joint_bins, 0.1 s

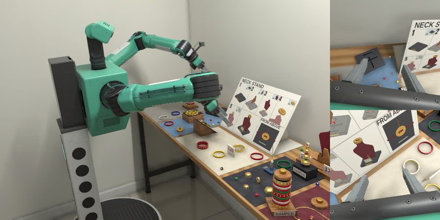R joints 112 52 -121 125 -128 81 108, 587 -300 133, 58 -32 -75, -48 -88 0, 75. L joints 114 23 -101 99 -106 64 66, 680 2 291, 64 -19 -74, -29 -96 0, 75. Torso joints 562. Base. Camera -236 -1471 732, 36 86 -36, 91 -42 -7

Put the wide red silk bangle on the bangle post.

130 136 125 123 128 127 124 175 127 122 128 131 125 128 135 174 126 128 128 128
